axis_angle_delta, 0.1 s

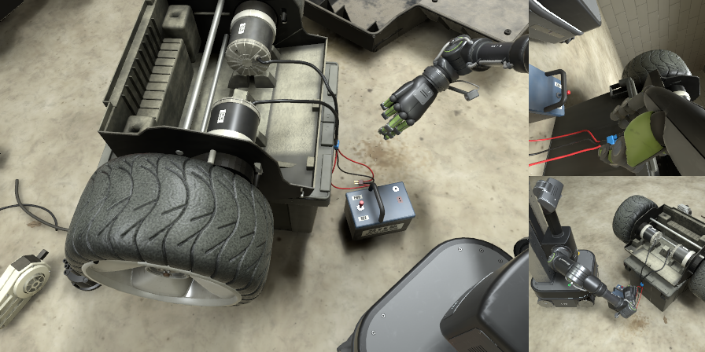R 475 -234 276, 37 41 -83, -29 90 31, 37, tips 16 23 113, 26 77 114, 7 77 115, -12 46 64, -26 44 58. Camera 172 295 1119, 42 -23 -88, -63 -77 -10

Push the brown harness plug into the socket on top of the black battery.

position: -0.1 -0.2 -0.3; rotation: -0.48 -0.32 0.82 9.8; gripper: 3.7; thumb: 0.0 0.0 0.0; index: 0.0 0.0 0.0; middle: 0.0 0.1 -0.1; ring: 0.0 0.0 0.0; little: 0.0 0.0 0.0
